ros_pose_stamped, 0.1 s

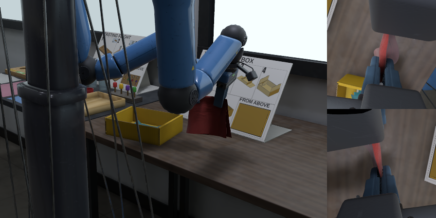R 423 -115 172, 10 25 -96, 96 23 16, 6. L 402 -37 173, 21 -19 -96, -96 -23 -16, 10. Base. Camera -687 -894 553, 70 65 -29, 68 -73 1
right_pose: {position: {x: 0.4226, y: -0.1147, z: 0.1724}, orientation: {x: -0.605, y: -0.784, z: -0.132, w: 0.038}}
right_gripper: {position: 0.0063}
left_pose: {position: {x: 0.4023, y: -0.0368, z: 0.1728}, orientation: {x: 0.770, y: -0.622, z: 0.143, w: 0.009}}
left_gripper: {position: 0.0101}
base: {forward: 0.0000, left: 0.0000, turn_left: 0.000}

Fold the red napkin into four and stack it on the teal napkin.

right_pose: {position: {x: 0.4329, y: -0.0793, z: 0.1898}, orientation: {x: -0.600, y: -0.785, z: -0.154, w: 0.021}}
right_gripper: {position: 0.0054}
left_pose: {position: {x: 0.4122, y: -0.0013, z: 0.1896}, orientation: {x: 0.766, y: -0.623, z: 0.158, w: -0.013}}
left_gripper: {position: 0.0077}
base: {forward: -0.0001, left: -0.0001, turn_left: 0.000}
